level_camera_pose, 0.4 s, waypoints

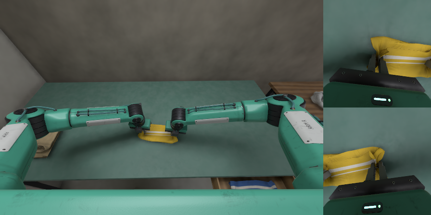R 72 689 372, -4 99 12, 99 6 -13, 11. L -109 689 391, 7 99 10, 99 -5 -15, 10. Base. Head 0 50. Camera 1504, 0 77 64, 100 0 0
R518672343496599512599506487011 L473672348507599510599495485010 B500500500 E500500

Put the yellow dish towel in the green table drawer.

R517673343496599512599505487004 L475673348507599510599495485008
